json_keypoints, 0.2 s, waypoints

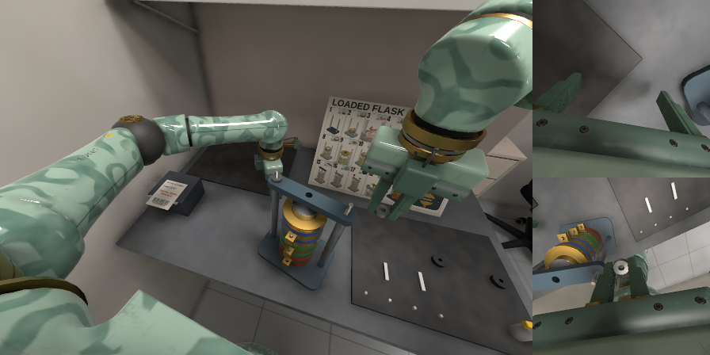R 377 -69 280, 0 -1 -100, -14 -99 1, 20. L 542 193 63, 0 2 -100, -83 -55 -1, 110. Base. Camera 133 31 538, 64 27 -72, 39 -92 0
{"right": {"points": [376.7, -67.8, 400.1, 379.3, -49.3, 279.9, 373.9, -88.6, 280.3]}, "left": {"points": [541.7, 190.3, 183.0, 488.0, 156.8, 62.1, 596.3, 228.6, 63.9]}, "base": [0.0, 0.0, 0.000]}

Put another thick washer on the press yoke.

{"right": {"points": [365.0, -22.9, 442.3, 366.7, -13.9, 322.3, 364.6, -33.8, 322.4]}, "left": {"points": [541.7, 191.2, 183.1, 487.9, 157.0, 62.5, 596.3, 228.6, 63.8]}, "base": [0.0, -0.2, 0.000]}
